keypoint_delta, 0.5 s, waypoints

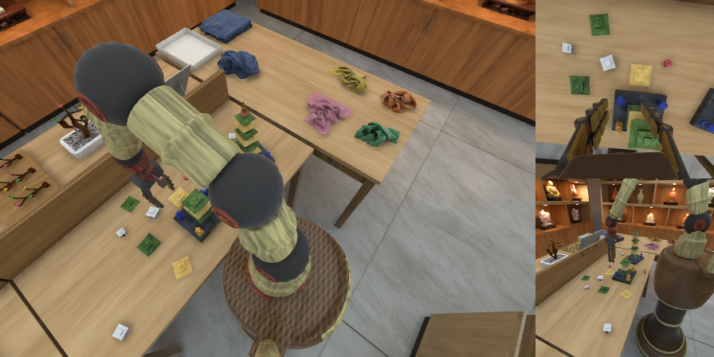R -396 851 415, 2 100 0, 49 0 87, 66. Base. Camera 1832, 0 87 50, 100 0 0

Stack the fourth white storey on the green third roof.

R385639502516501492478501508 B500500500
